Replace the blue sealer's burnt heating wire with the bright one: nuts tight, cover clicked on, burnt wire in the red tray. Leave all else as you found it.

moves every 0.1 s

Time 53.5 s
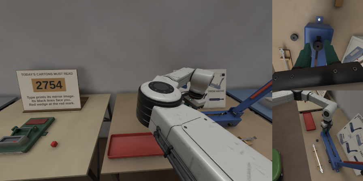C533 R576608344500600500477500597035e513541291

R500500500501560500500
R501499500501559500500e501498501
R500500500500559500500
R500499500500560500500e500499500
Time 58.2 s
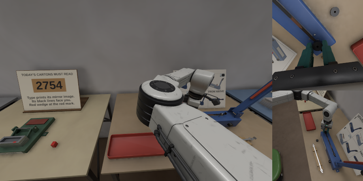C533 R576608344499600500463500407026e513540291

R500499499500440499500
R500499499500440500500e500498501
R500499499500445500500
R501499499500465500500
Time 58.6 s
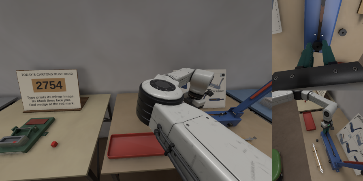C533 R576608344500600500542500409026e513540291

hold
R500499499500498500500
hold
R500499499500500500510
R500499499500500500509
hold
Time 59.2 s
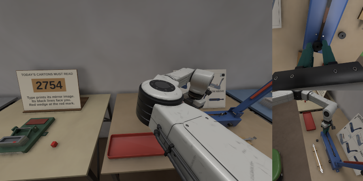C533 R576608344500600500548500412026e513540291

hold
hold
hold
R501500501500505500500
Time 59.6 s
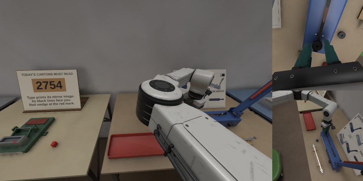C533 R576608344500600500547500412035e513540291

R501500501500525500500e501498501
R500500500500547500500
R500499500500558500500e499498500
R500499500500560500500
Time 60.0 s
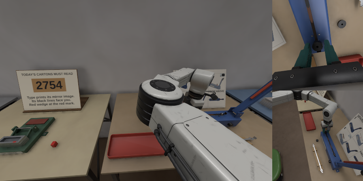C533 R576608344500600500492500400035e513539291

R500499500500560500500
R500500500500560500500e499500500
R500500500500560500500
R500499499500560500500
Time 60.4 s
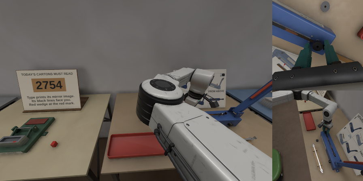C533 R576608344500600500418500443035e513540291

R500500500500560500500e501500501
R500500500500560500500
R500500500500560500500
R500500499500560500500e501500501
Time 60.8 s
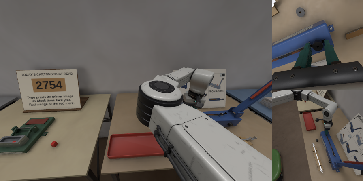C533 R576608344500600500404500527035e513541291

R500500499500560501500
R500499500501560500500e501498501
R500499500500560500500
R500499500500560500500
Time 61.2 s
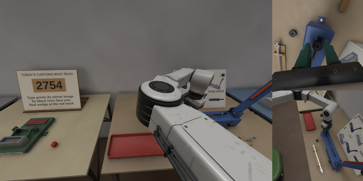C533 R576608344500600500460500592035e513541291

R500500500500560500500e500502500
R500500500500560500500
R500499500500560500500e500498500
R500500500500560500500
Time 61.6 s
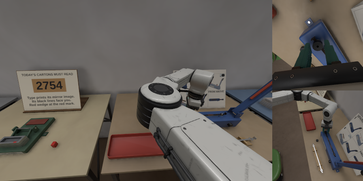C533 R576608344500600500546500589035e513542291

R500499500501560500500e498498499
R500500499500560500500
R500499499500560500500e500500500
R500499500500556500500
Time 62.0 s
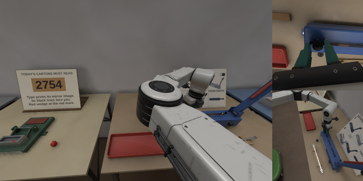C533 R576607344500600500598500521035e513541291

R500500500500536500500
R500501500500514500500
hold
hold
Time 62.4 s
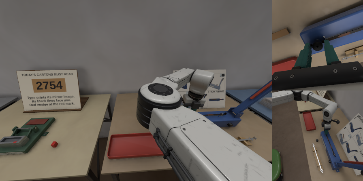C533 R576608344500600500599500489035e513542291

R500500500500499500465
hold
R500500500500500500500
hold
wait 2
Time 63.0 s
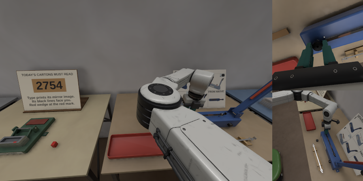C533 R576609344500600500599500489026e513542291

hold
hold
hold
R500500500500496500500
R500500500500475500500e500498500
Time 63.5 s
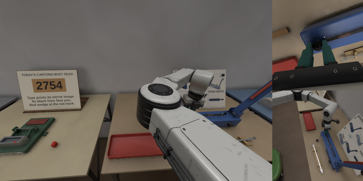C533 R576609344500600500600500496026e513542291

R500500500500453500500
R500500500500443500500e500499500
R500500500500441500500
R500500500500440500500e500497500
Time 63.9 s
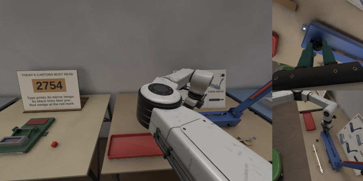C533 R576609344500600500571500571026e513542291

R500500500500439500500
R500500500500440500500e501498501
R500500500500440500500
R500500500500440500500
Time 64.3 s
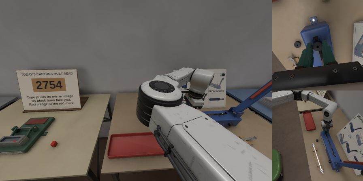C533 R576607344500600500490500599026e513540291

R500500500500440500500e500498500
R500500500500439500500
R500500500500439500500
R500500500500440500500e500499500
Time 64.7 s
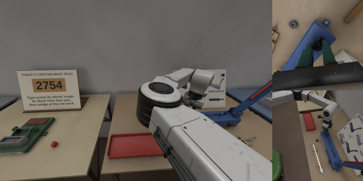C533 R576608344500600500416500555026e513541291

R500500499500440500500
R500500499500440500500e501497501
R500500499500440500500
R500500499500440500500
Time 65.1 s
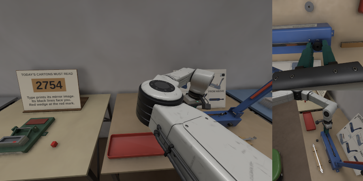C533 R576608344500600500405500470026e513540291

R500499499500440500500e501499501
R500499500500440500500
R500499500500440499500e500497501
R500499500500439499500
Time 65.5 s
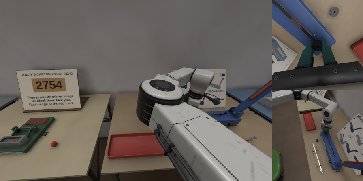C533 R576608344500600500462500407026e513540291

R500499500500439500500
R500499500500440500500e501499501
R500499500500444500500
R500499500500464500500
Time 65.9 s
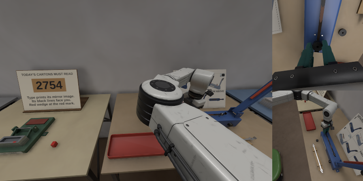C533 R576608344500600500543500410026e513540291

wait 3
R500499500500500500510
R500499500500500500509
hold
hold
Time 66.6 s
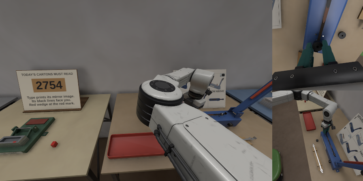C533 R576608344500600500547500412026e513540291

hold
hold
R500500499500513500500e500497501
R500500499500535500500
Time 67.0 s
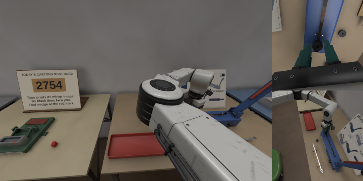C533 R576608344500600500534500406035e513540291

R501500500500551500500e500499501
R500500500500557500500
R500499500500558500500
R500500500500558500500e501500501
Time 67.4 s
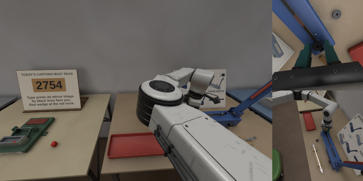C533 R576608344500600500454500411035e513540291

R500500500500558500500
R500499500500558500500
R500500500500558500500e501500501
R500500499500558500500
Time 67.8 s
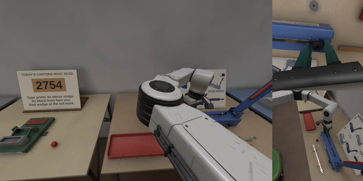C533 R576608344500600500403500477035e513540291

R500499499500558500500
R500500500500557500500e500500500
R500500500500557501500
R500499500500558501500e502498501
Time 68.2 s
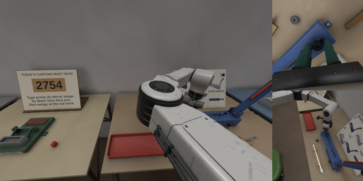C533 R576608344500600500418500557035e513541291

R500500500500558500500
R500500500500558500500e500501500
R500500499500558500500
R501499500500558500500e500498500
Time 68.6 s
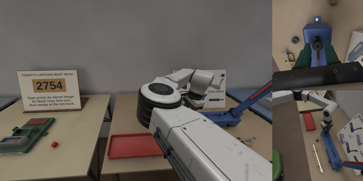C533 R576609344500600500490500599035e513542291

R500500500500558500500
R500499500500558500500e500499500
R500499500500557500500
R500500500500557500500e500500500
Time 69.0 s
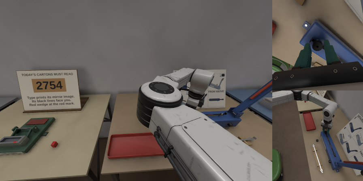C533 R576608344500600500568500574035e513541291

R500500500500558500500
R500499500500558500500e500499500
R500499500500558500500
R500499500500558500500e500500500
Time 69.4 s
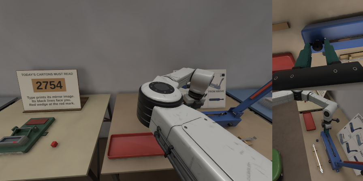C533 R576608344500600500600500497035e513541291

R500500499500545500500
R500500500500522500500
R500500500500506500500
hold
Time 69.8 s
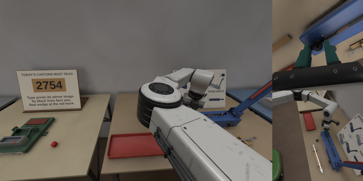C533 R576608344500600500594500467035e513542291

hold
R500500500500500500465
hold
hold
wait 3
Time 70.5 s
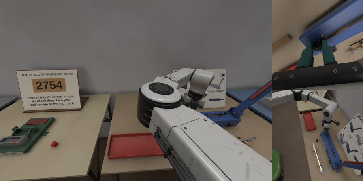C533 R576608344500600500594500467026e513542291

hold
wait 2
R500500500500496500500
R500500500500476500500e500498500
R500500500500455500500
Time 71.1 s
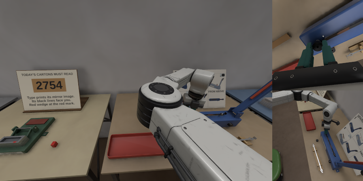C533 R576608344500600500598500481025e513541291

R500500500501444500500e500500500
R500500500501442500500e499498500
R500500500500442500500
R500500500500443500500e500499500
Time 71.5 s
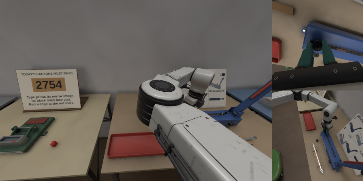C533 R576606344500600500580500560025e513540291

R500500500500442500500
R500500500500442500500
R500500500501442500500e500500500
R500500500501442500500
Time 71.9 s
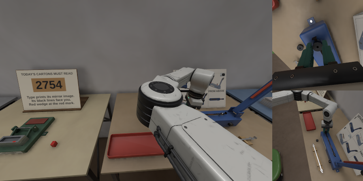C533 R576608344500600500508500600025e513541291

R501500500500442500500e499497499
R501499500500442500500
R500499500501442500500
R500499500501442500500
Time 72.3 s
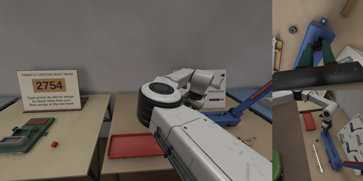C533 R576609344500600500430500571025e513542291

R500499500500443500500e500497500
R500499500500443500500
R500499500501442500500e500495501
R500499500501442500500
